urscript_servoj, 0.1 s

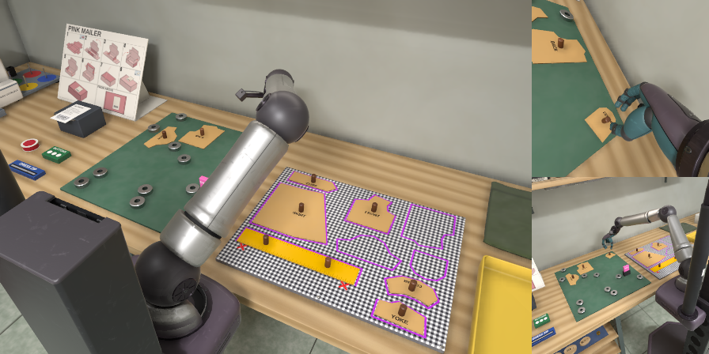R joints 20 55 50 66 -31 39 -14, 720 128 83, -1 0 -100, 82 58 0, 31, tips 15 24 124, 24 70 126, 6 70 125, -10 40 66, -21 39 59. Torso joints 563. Base. Camera -260 -370 746, 70 36 -61, 45 -89 -1
servoj([0.3463, 0.9587, 0.8670, 1.1504, -0.5459, 0.6868, -0.2457])
rq_move(172)
set_thumb([0.015, 0.024, 0.124])
set_index([0.024, 0.070, 0.126])
set_middle([0.006, 0.070, 0.125])
set_ring([-0.010, 0.040, 0.066])
set_little([-0.021, 0.039, 0.059])
set_torso([0.563])
set_base([0.000, 0.000, 0.0000])

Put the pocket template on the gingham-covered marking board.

servoj([0.3448, 0.9613, 0.8663, 1.1466, -0.5465, 0.6883, -0.2473])
set_thumb([0.015, 0.023, 0.124])
set_middle([0.006, 0.070, 0.126])
set_base([-0.001, 0.002, 0.0005])
